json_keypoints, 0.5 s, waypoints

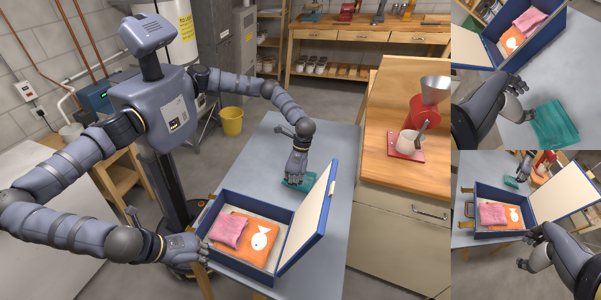R 451 -372 232, 0 0 -100, 54 84 0, 41, tips 15 19 124, 21 75 125, 4 75 125, -13 75 122, -27 77 109. L 558 151 126, -1 31 -95, -3 95 31, 46, tips 15 -16 124, 21 -77 125, 4 -78 125, -13 -78 122, -28 -80 110. Base. Camera 737 -539 854, -46 62 -64, 84 53 -9
{"right": {"points": [450.7, -372.8, 352.3, 434.3, -398.0, 232.2, 467.0, -346.8, 232.4], "thumb": [14.5, 19.1, 124.2], "index": [21.4, 74.6, 125.4], "middle": [3.6, 75.2, 125.4], "ring": [-12.7, 75.4, 121.9], "little": [-27.5, 77.5, 109.2]}, "left": {"points": [560.2, 114.1, 240.0, 557.6, 182.6, 136.1, 559.4, 119.9, 115.6], "thumb": [15.0, -16.4, 124.4], "index": [21.4, -77.3, 125.4], "middle": [3.8, -77.6, 125.4], "ring": [-12.7, -77.9, 121.5], "little": [-28.0, -80.0, 109.7]}, "base": [0.0, 0.0, 0.000]}

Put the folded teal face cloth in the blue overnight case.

{"right": {"points": [450.6, -372.7, 352.4, 434.2, -398.1, 232.3, 467.0, -346.6, 232.4], "thumb": [14.7, 19.2, 124.2], "index": [21.4, 74.2, 125.4], "middle": [3.7, 74.8, 125.3], "little": [-27.5, 77.0, 109.2]}, "left": {"points": [575.3, 144.3, 189.7, 573.7, 212.9, 85.8, 574.4, 149.9, 65.3], "thumb": [15.1, -16.2, 124.4], "index": [21.3, -76.6, 125.4], "middle": [3.8, -77.7, 125.4], "ring": [-12.7, -77.2, 121.5], "little": [-27.9, -80.2, 109.7]}}
